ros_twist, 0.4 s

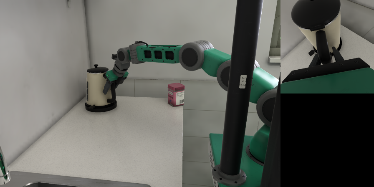R 528 676 116, 34 49 -80, 82 -57 0, 42. Camera -643 293 528, 93 17 -34, 17 -99 -2

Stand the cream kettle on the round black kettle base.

twist: {linear: {x: -0.058, y: -0.084, z: 0.118}, angular: {x: 0.00, y: 0.00, z: 0.00}}
gripper: {position: 0.042}
